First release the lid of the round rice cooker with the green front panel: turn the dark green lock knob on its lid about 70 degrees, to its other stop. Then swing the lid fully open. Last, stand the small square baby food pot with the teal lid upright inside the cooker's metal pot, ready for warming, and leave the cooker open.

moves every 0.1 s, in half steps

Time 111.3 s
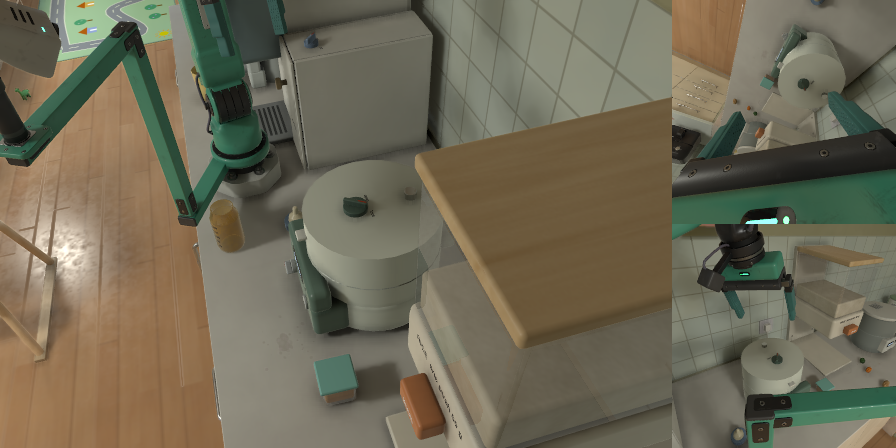C546 R463606443514594470555517582110

hold
R509516494500498500500
R525542485500494500500
R546568474500490500500
R560586467500486500483
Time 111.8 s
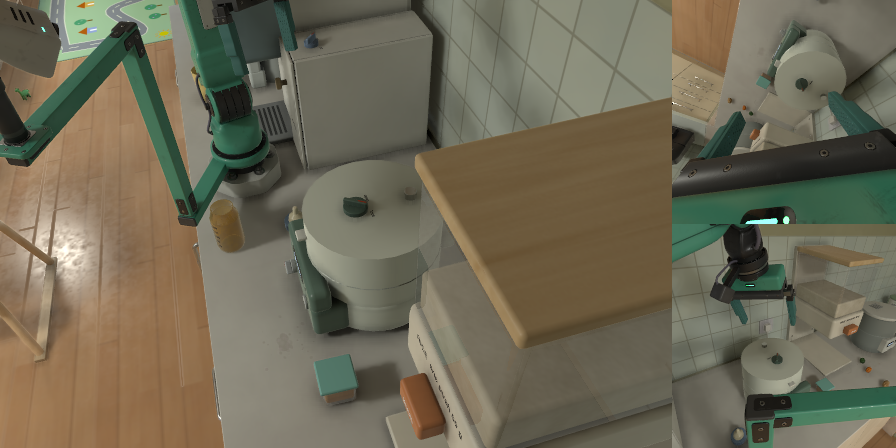C546 R468614439516594471552517584099

R567592460500484500500
R571596459500484500470
R573594459504486503500
R573594459513488509464
R571594461520488514500
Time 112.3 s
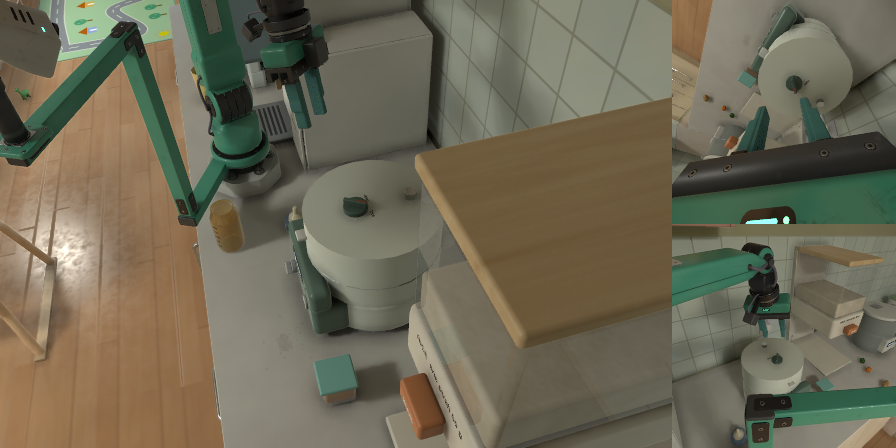C546 R484636430515596477542515590036

R569596463525488517500
R561600467527490520500
R553602470527492520500
R539596477523494517500
R525584485516496511500
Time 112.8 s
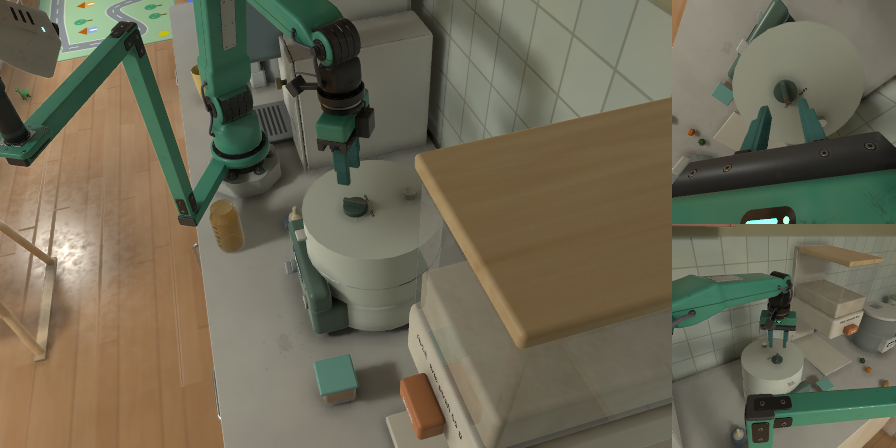C546 R496658423502600498534502594036

R511558494509498506500
R504530499
hold
hold
hold
R500518500
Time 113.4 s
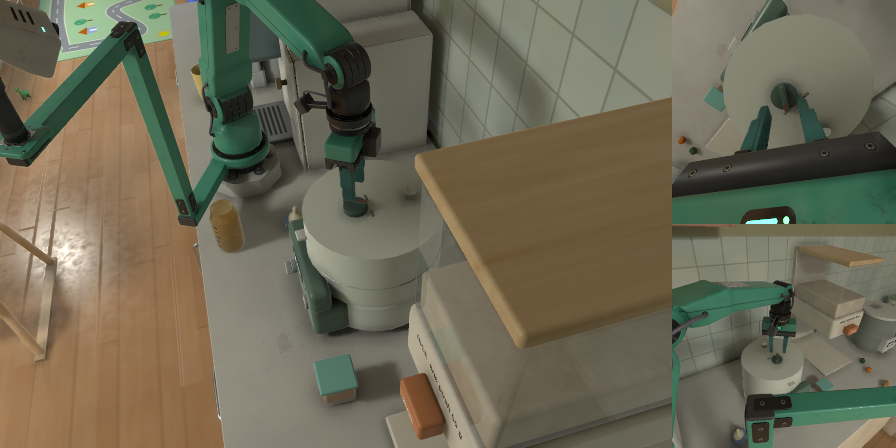C546 R497663422500600500533500594036

R500536500
R500548500
R500544498
R500530500
hold
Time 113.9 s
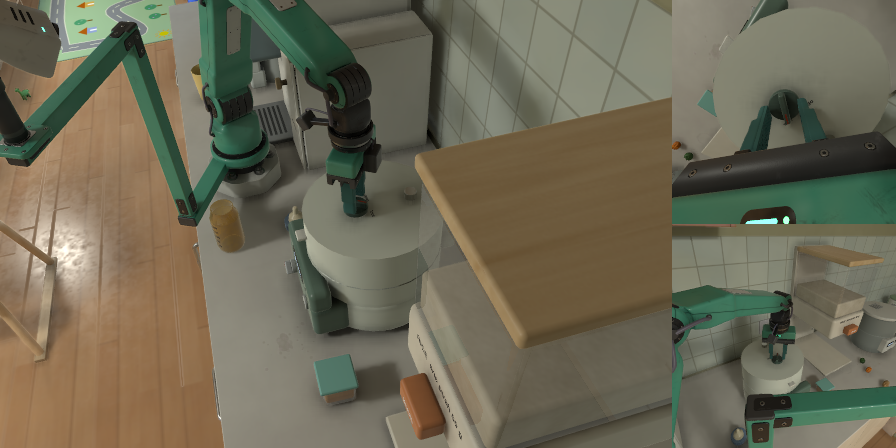C546 R497671422500600500533500594036

R500504500
R500500500500500500471
hold
hold
hold
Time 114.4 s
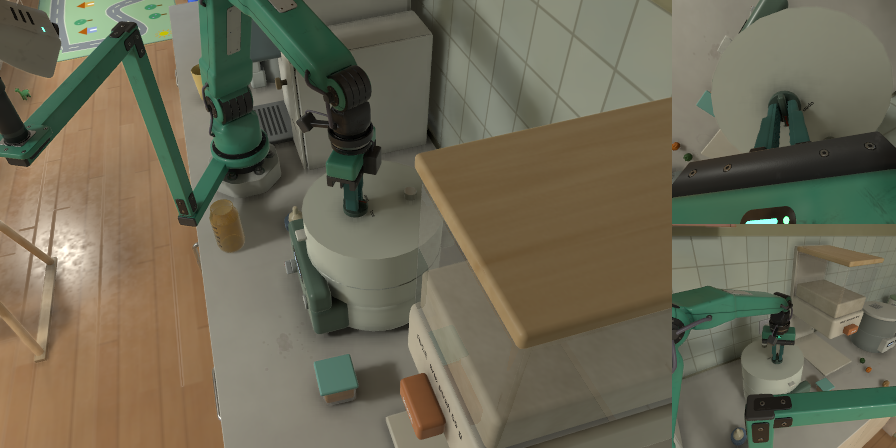C546 R497672423500600500533500594007

hold
hold
hold
R500500498500500500497
R500500498500500500504
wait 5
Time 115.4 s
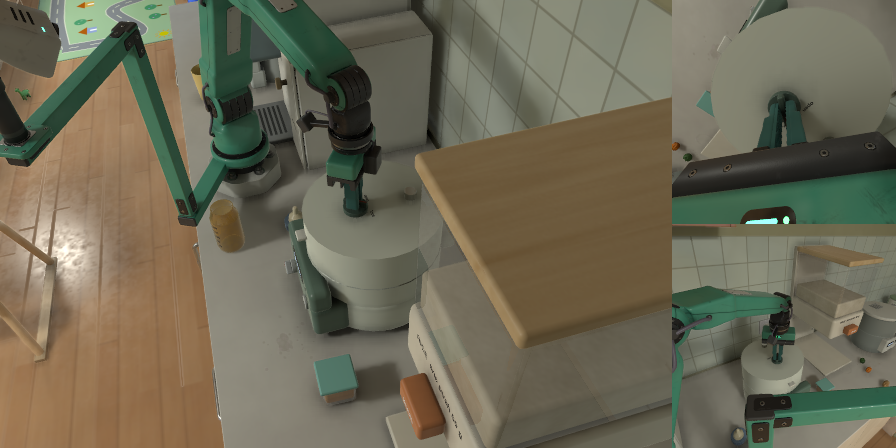C546 R497672423500600500533500594008

R500500498500472500500
R500500498500440500500
R500500498500410500500
R500500498500392500500
R500500500500384500500
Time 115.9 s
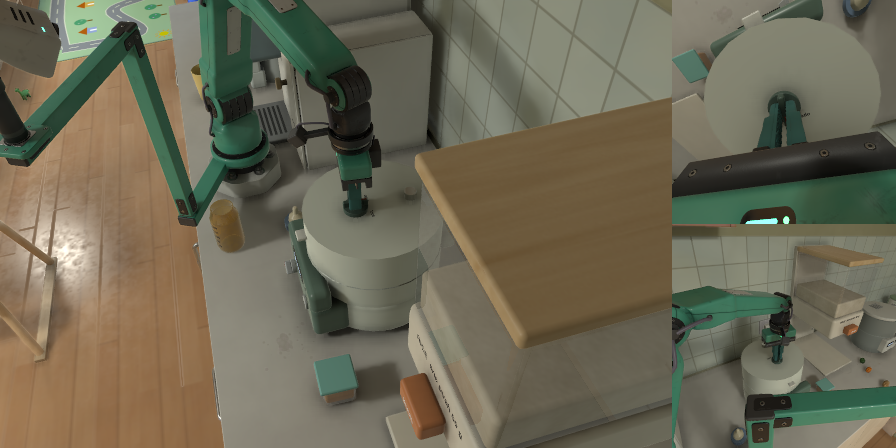C546 R497672422500600500478500598008

R500500500500384500500
R500500500500396500500
R500500500500412500500
R500500502500442500500
hold
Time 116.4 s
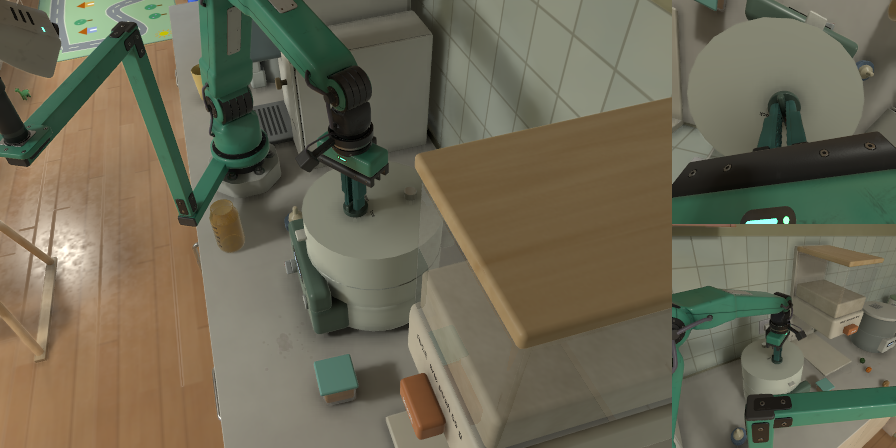C546 R497672422500600500423500563008

hold
hold
hold
R500500502500496500526
hold
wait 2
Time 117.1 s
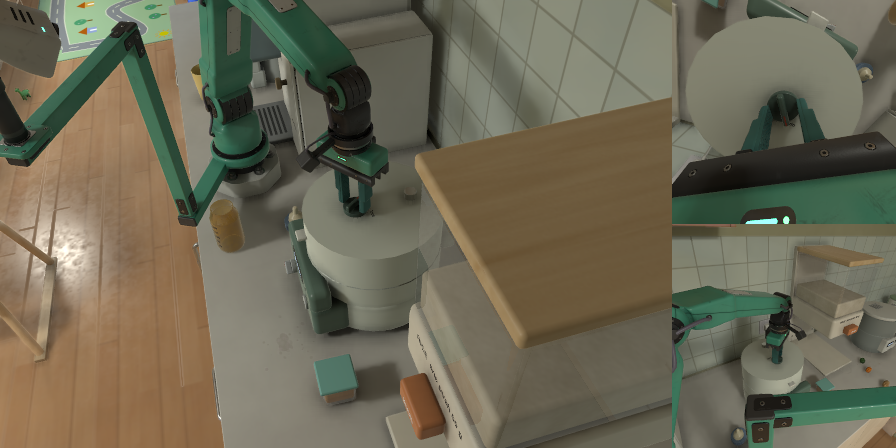C546 R497672422500600500422500562034

R496488499498500498500
R490464498495502495500
R478454498487508491500
R458464496482516486500
R442484493479524484500
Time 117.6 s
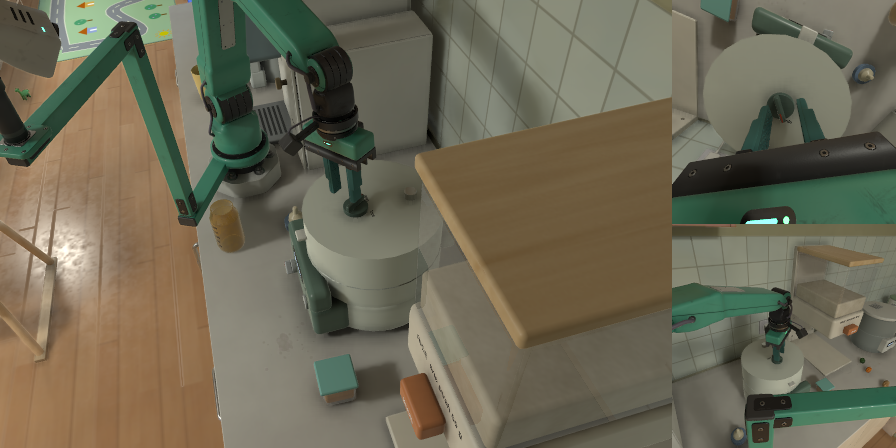C546 R492666422506599492426510566034

R436496492477528483500
R436502492477530481500
R438504494477532481500
R440504492477532481500
R442502493477530481500
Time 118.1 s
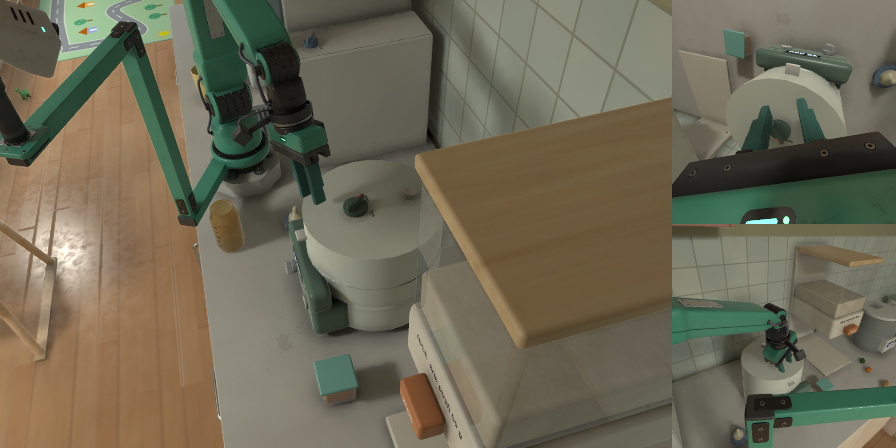C546 R478666420516594471446533578034

R443506491477530481500
R443510491477530481500
R447524488477530481500
R458542486477526481500
R479560484477520481500
